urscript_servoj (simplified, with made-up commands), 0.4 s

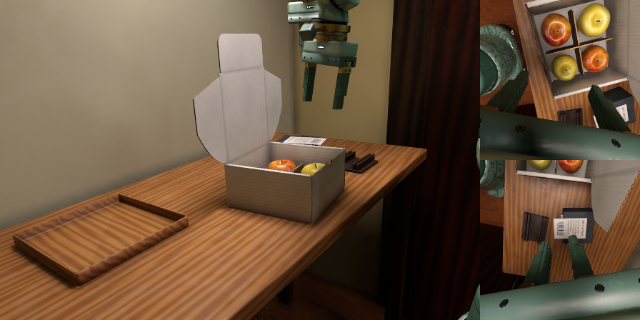R joints 105 23 -91 74 137 -115 -22, 548 -126 333, 1 1 -100, 93 37 1, 25. L joints 126 8 -130 104 126 -63 165, 440 49 237, 13 5 -99, 91 -40 10, 82. Torso joints 380. Base. Camera 120 796 352, 57 -77 -29, -82 -58 -6
right: servoj([1.8353, 0.3952, -1.5954, 1.2946, 2.3843, -2.0114, -0.3785])
right: rq_move(198)
left: servoj([2.2075, 0.1359, -2.2713, 1.8195, 2.1947, -1.1013, 2.8793])
left: rq_move(64)
set_torso([0.380])
set_base([0.000, 0.000, 0.0000])

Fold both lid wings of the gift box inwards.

right: servoj([1.8352, 0.3924, -1.5953, 1.2911, 2.3841, -2.0115, -0.3792])
left: servoj([2.2069, 0.1377, -2.2718, 1.8188, 2.1949, -1.1019, 2.8771])
set_base([-0.008, -0.022, 0.0583])
